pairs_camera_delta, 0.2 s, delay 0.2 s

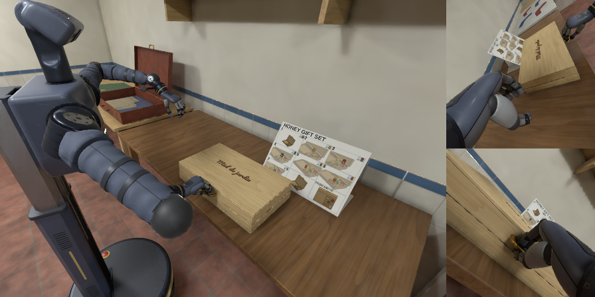R -83 188 925, 51 52 68, 51 -82 25, 0, tips 15 41 124, 20 52 126, 5 50 124, -13 53 122, -28 50 109. L -264 -184 1164, 14 89 44, -89 -8 45, 42, tips 15 -19 125, 21 -75 126, 4 -75 125, -13 -76 122, -28 -78 109. Base. Camera 708, 2 -86 -51

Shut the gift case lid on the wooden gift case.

R: position x=-12 y=-4 z=-13 rotation rx=-0.2 ry=-0.1 rz=+0.2 grip=+11 thumb thumb_x=+0 thumb_y=-9 thumb_z=+0 index index_x=+0 index_y=+13 index_z=+0 middle middle_x=+0 middle_y=+10 middle_z=+0 ring ring_x=+1 ring_y=+11 ring_z=+0 little little_x=+0 little_y=+13 little_z=+0 | L: position x=+0 y=+0 z=-1 rotation rx=+0.0 ry=+0.0 rz=+0.0 grip=+1 thumb thumb_x=+0 thumb_y=-1 thumb_z=+0 index index_x=+0 index_y=+0 index_z=+0 little little_x=+0 little_y=+0 little_z=+0 | base forward=+0 left=+0 turn_left=+0.0
